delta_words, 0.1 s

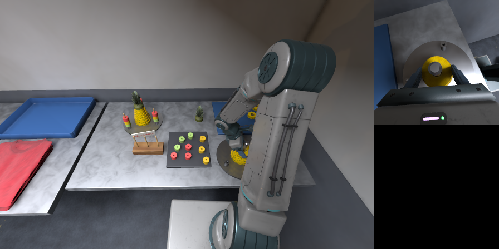R 280 635 403, 55 83 -12, -21 0 -98, 72. Base. Camera 715, 0 75 67, 100 0 0

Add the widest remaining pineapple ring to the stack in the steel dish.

R right 0 open 17 B500500500
